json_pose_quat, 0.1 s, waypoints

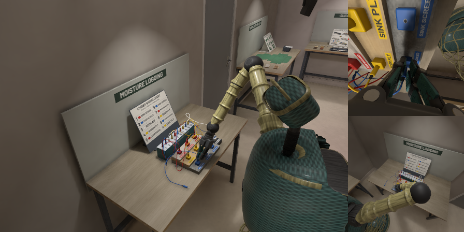R 500 -381 87, 27 44 -86, -86 51 -1, 11. Base. Camera 228 808 1166, 31 -80 -52, -94 -33 -5
{"arm": {"position": [0.500, -0.381, 0.087], "rotation": [0.233, -0.481, 0.836, 0.127], "gripper": 0.011}, "base": [0.000, 0.000, 0.000]}

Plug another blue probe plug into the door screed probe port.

{"arm": {"position": [0.501, -0.380, 0.080], "rotation": [0.235, -0.480, 0.835, 0.129], "gripper": 0.000}}
